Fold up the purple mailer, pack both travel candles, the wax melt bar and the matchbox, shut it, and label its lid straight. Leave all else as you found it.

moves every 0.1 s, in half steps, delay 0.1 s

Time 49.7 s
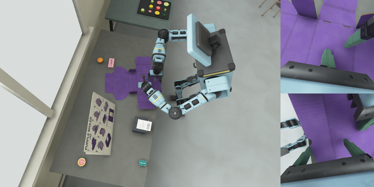C567 R566859439505600500400505494104e579801514 L539864428494580560600503506000e597817342

R453484499482502503500
R447492498481502508500
R443510499484502509500
R446526499486500505500
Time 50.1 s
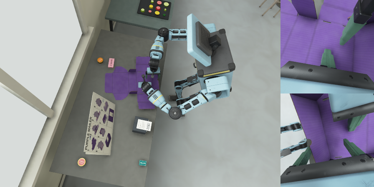C567 R560854438507599490400506494103e579800517 L539864428494580560600503506000e597817342

R460542499490500502500
R473552500
R486552500
R492544499e504512495 L512530499493502493540
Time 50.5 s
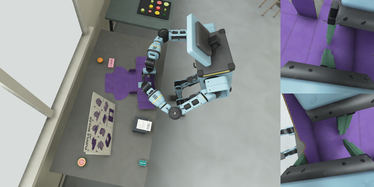C567 R552861438505598483400504494101e580804517 L539864428494580560600503506000e597817342

R494526499 L497498478478502493540
R497524500 L476466456463502492540
L447456449451500496540
R501522502 L436476454442500494540
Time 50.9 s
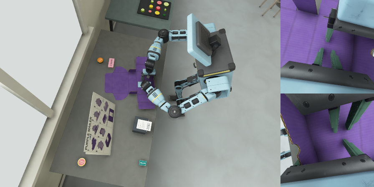C567 R550865438501598483400500495099e580805517 L538861424497587548600501505032e594811344

L431490453441500495540
L430490449443500496540
L443494447462500498533
L458500451481500501500
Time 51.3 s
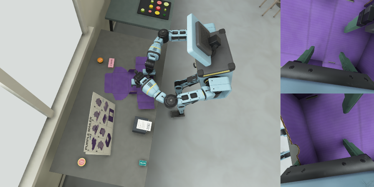C567 R550865438501598483400500495100e580805517 L524857414500600509600500505089e584798362

L474504467493500500500
L489504488
hold
hold
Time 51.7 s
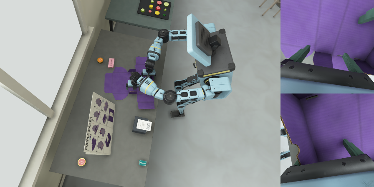C567 R550865438501598482400500495100e580805518 L518856407500600500600500505108e583796366

hold
hold
L494506499
hold
hold
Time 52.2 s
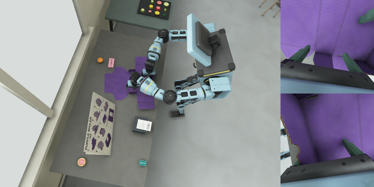C567 R550865438501598482400500495100e580805518 L518857407500600500600500505108e583796366

hold
R498524501501500492495 L495504469500498500497e502494479
R498526501 L495506445500496500492
L503504452
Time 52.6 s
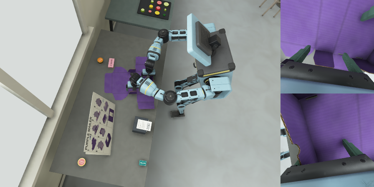C567 R550865438500598482400499495097e580805517 L518857402500600500600500506101e583796364

L512504479
R501526502 L513502494
L509502499500500500495
L507494500
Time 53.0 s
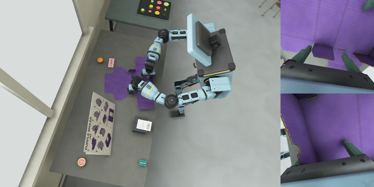C567 R550865438500598483400499495097e580805517 L520857398499600500600501507096e585796357

L511484502500500497495
L517476503
L524474503500502497494
L529476504
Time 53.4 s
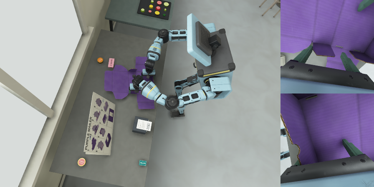C567 R550865438500598483400499495097e580805517 L523852398498600500600502507089e585795354

L536482502499500496494
L541488503
L542492505501500494493
L542498505e510494476
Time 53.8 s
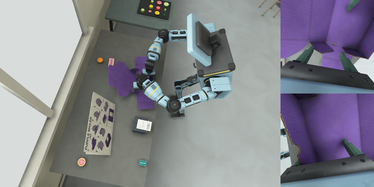C567 R550865438500598483400499494097e580805517 L530846399497600500600503507080e587793348

L542502505499500496492
L541508503
L537512504499500496489
L531516503
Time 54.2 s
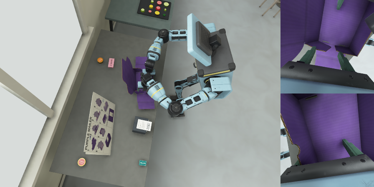C567 R550865438500598482400499494097e580805517 L539846400498600500600502507066e589792342

L526518502501502494489
L517520500
L513520501500500497500
L507520500
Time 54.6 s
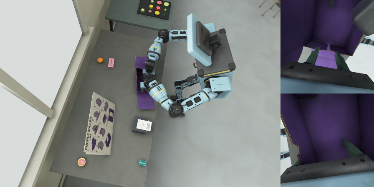C567 R550865438500598482400499494097e580805517 L544848400499600500600501506052e591794340

L503518500
L502520503
L503522505
L503522505
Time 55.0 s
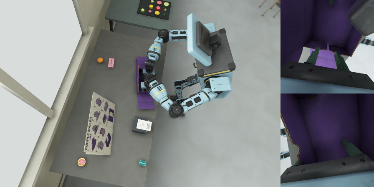C567 R550865438500598483400499494097e580805517 L545848400499600500600501506050e591794339

hold
hold
hold
R511494502501498494507 L504524502
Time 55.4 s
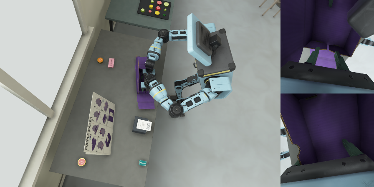C567 R550865438500598483400499494097e580805517 L545848401499600500600501506050e591794340

R524458503500496497500 L504526502
R522412504497498500500
R511390512496502498500
R501396526494510492500
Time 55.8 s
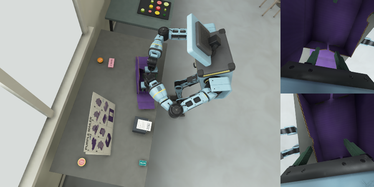C567 R554852439500598482400499493104e580801520 L545848401499600500600501506049e591794339

R495416542495522486500e503460542
R489450564497536482500
R484484578497548478460
R480506583496552476460
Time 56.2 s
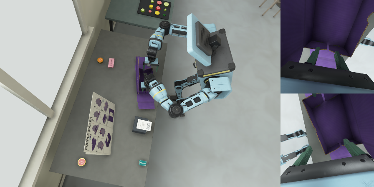C567 R553837450506597478401509514104e581793530 L545848401499600501600501506049e591794340

R477512582494552477460
R474518582494554477460
R473522580493554480460e533506560
R472524578493554480460
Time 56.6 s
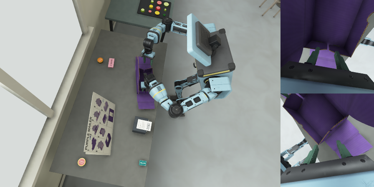C567 R548839468511594469418526550053e587796544 L545848401499600500600501506049e591794339

R472522578493554480460
R472522578492554481469
R473524580492554481500
R471524581493552480500
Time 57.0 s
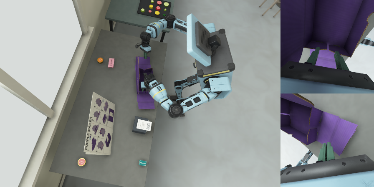C567 R543844486509591459449540576000e596798556 L545848401499600501600501506049e591795339

R469526578493552480500
R469544568493548483500
R473562556494542485500e519516513
R482566527497524492500e507518500
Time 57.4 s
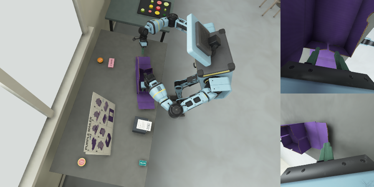C567 R537852502505587451487549586000e603801562 L545848401499600500600501506049e591795339

R489560505500508497500e498520490
R495538496
hold
hold
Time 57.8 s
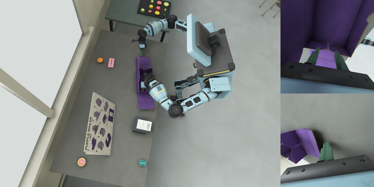C567 R535862504504587450494550586000e603804561 L545848401499600501600501506049e591794339

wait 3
R497502500
hold
hold
R500502483501500502500
R502498464503500500500
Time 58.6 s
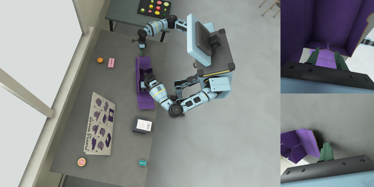C567 R535862503503587450494550587000e603804561 L545848401499600501600501506049e591794339

R502478437
R499456418500500500500
R498446403497500500500
R498452413e467484467
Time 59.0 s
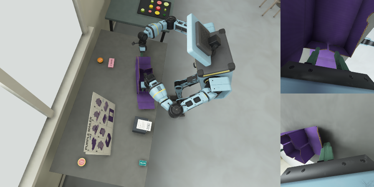C567 R536855489503587451494549587000e599804558 L545848401499600500600501506049e591794340

R497486468
R493522532
R490538566
R490532563
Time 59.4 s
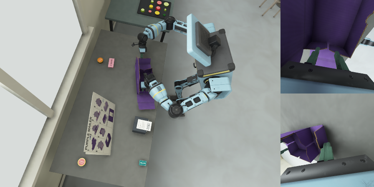C567 R535854487504587451494549587000e596803555 L545848401499600501600501507049e591795340

R496494522
R500456483500500500520
R500448468
R500462473500500500540
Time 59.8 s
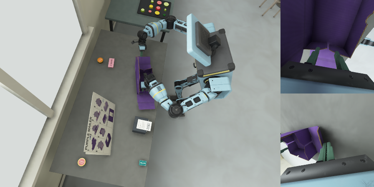C567 R535850490503587450494550587009e598802557 L545848401499600501600501507049e591795339

R501470470500500500529
R501474463500500500538e486486488
R502482457e484488484
R503490452499500498522
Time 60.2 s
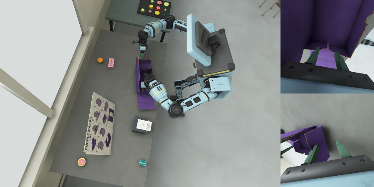C567 R535843483503587451494550587065e596799555 L545848401499600501600501507049e591795339

R504498446
R504504443
R504508439
R505512433500500500496
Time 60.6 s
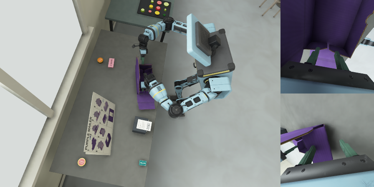C567 R536843471503587450494550586080e592800550 L545848401499600501600501506049e591795339

R503514434506500501500
R504516443508500501492e477496457
R503518452510500500500e478492459
R502524462513500501497
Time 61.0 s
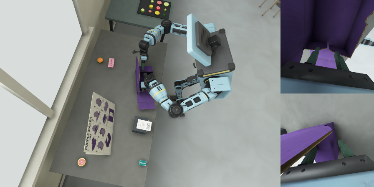C567 R537845458503588453494547588070e587800541 L545848401499600501600501506049e591794340

R500530476515500507500
R498532490514500512493
R499532498514500520500
R501530504516500526490
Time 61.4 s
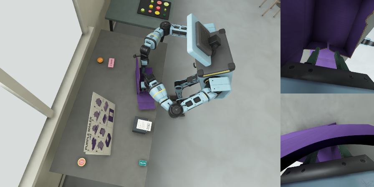C567 R537851453497593463492537593060e584800535 L545848401499600501600501506049e591794340

R500526507518502529500
R497522510521504529488
R497520510521506529500
R497518510518506529490
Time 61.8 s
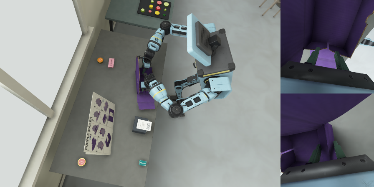C567 R537856455475594477488521597039e585800536 L545848401499600501600501506049e591794340

R496516512517508527489
R498512511517508527488e496498491
R496512512516508523500
R496510512513508515490
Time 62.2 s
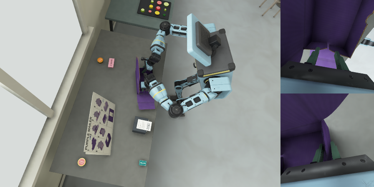C567 R537858457454589490490506599022e584800535 L545848401499600501600501506049e591794340

R495506511509506506500
R496500508506502501492
R494502509
R494504509502500499493
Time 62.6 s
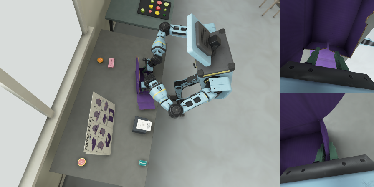C567 R537859458450586496493500600014e583800534 L545848401499600501600501506049e591794339

R492504510
R491506509
R493508507502502499500
R493508507
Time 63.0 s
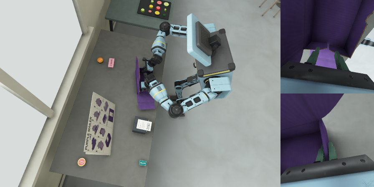C567 R537859459450586496492500600010e584800534 L545848401498600501600501507049e591794339

R493510507502502499490
hold
hold
hold
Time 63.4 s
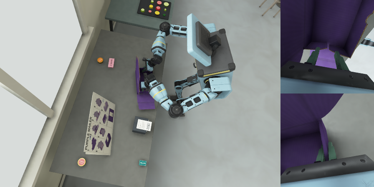C567 R537859459450586497493500600009e584800534 L545848401498600501600501507049e591794340

hold
hold
hold
hold
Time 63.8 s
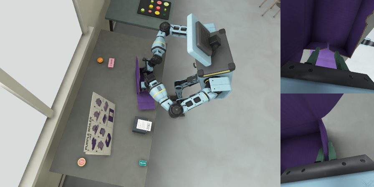C567 R537859459450586497493499600009e584800534 L545848401498600501600501507049e591794340

hold
R492516506499500498506
R492524506
R493534505
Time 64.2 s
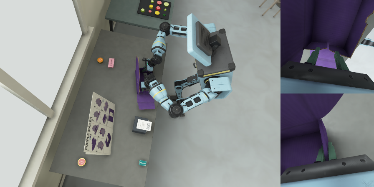C567 R537859459449586497493500600009e584800534 L545848401498600501600502507049e591794340

R497540507
R501544504
R502550506
R502548506
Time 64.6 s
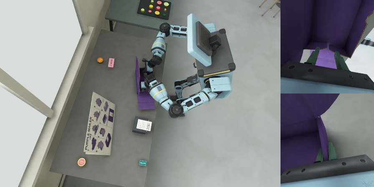C567 R537862459450587497493500600010e584802533 L545848401498600501600501507050e591794340

hold
hold
R499540506
R498530504e503508505
R496518505
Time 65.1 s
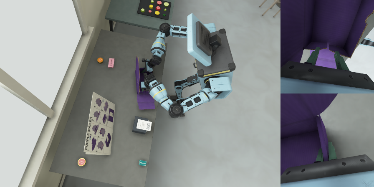C567 R537863459452588497493500600009e584802533 L545848401499600501600501507049e591795340

R496516505
hold
hold
L503524505
L501524512
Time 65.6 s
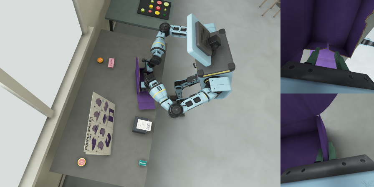C567 R537862459452588497493500600009e584801533 L545848401499600501600501507049e591795340

L502516513
L505506507499498498460
R496508505 L514484485504486495460
R496502505 L520466462509470491460
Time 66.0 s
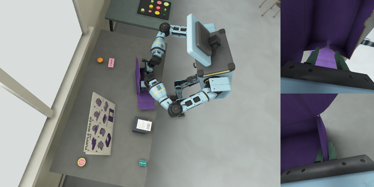C567 R537862459452588497493500600009e584801533 L545848403500600500600500507044e590795341

R495502511 L518470453512458489470e529488450
R495504518 L516490457515450487500e531498454
R496506525 L512498465515446487500e532506458
R496506529 L511502468515446487500e531510461
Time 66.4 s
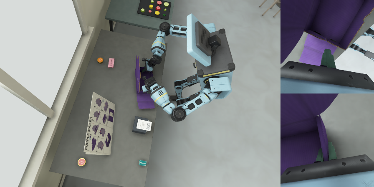C567 R536862461451587497493500600009e584801535 L549843394506599510593491535000e596793331

R496506532 L509504471515446487500e531510464
R495506535 L503506473517446486500
R495506538 L496510476517446486500
R495506538 L491516477515446487500
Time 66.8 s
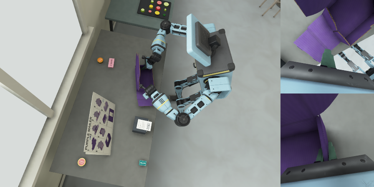C567 R536862467451587497493500600009e586801540 L551843387509597525570476568000e603795323

R494506536 L489518478515446487500
R495506535 L488518476515446487500
R496506532 L487518475515446487500
R496506532e514494524 L486520473515448487500e528508478
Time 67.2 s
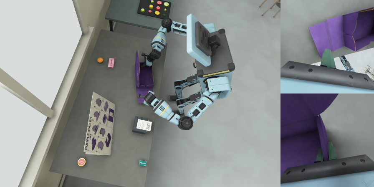C567 R536862474451587497493500600009e590800546 L548847382505592539534462586000e609799318

R495506528e512492521 L484538474514452488500e526512484
R496506522 L483558480512458489500e519520492
R498512514 L489566491508474494500
R497518507 L493560500
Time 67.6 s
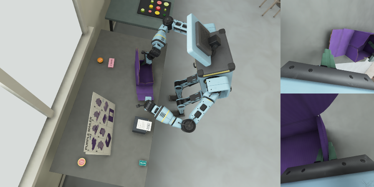C567 R535862480451587497493500600009e592798550 L545854377498587549498451587000e614802315

R497520507 L495534503
L498512504
hold
hold
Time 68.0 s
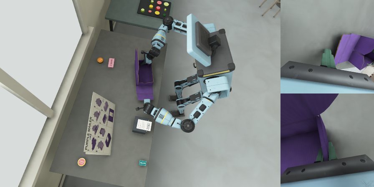C567 R535862480452588497493500600009e592798550 L544862377496586550494450586000e614805316

hold
hold
L498498501
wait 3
L494502512497500500500
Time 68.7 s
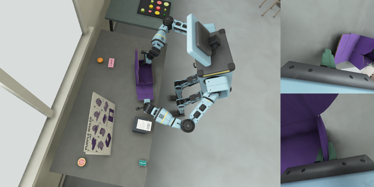C567 R535862480452588497493500600009e592799550 L544862377496586550494450586000e614805316

L488500528496498498500
L484480558
L480458583
L480448597503500500500
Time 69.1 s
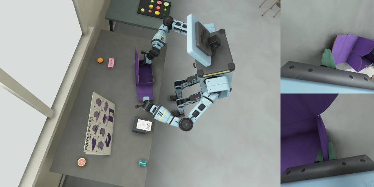C567 R535862480452588497494500600009e592799550 L542861383496587549493451587000e611805319

L482452586e459486536
L493482532
L500516473
L503534434
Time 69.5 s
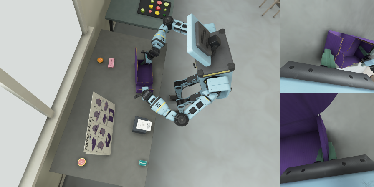C567 R535862481452588498495500600009e592799551 L540852398496587549493451587000e603803325

L504526439
L499490478
L495454518500500500520
L496448532
